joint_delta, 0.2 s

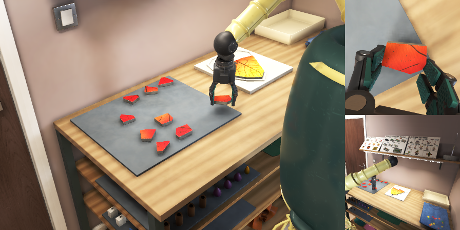R joints 125 38 42 128 -80 -55 -54, 566 -147 68, -1 1 -100, -78 -62 0, 67. Torso joints 596. Base. Camera -217 861 855, 60 -57 -56, -70 -71 -3

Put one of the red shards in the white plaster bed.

R525538476479517482567492 B500500500
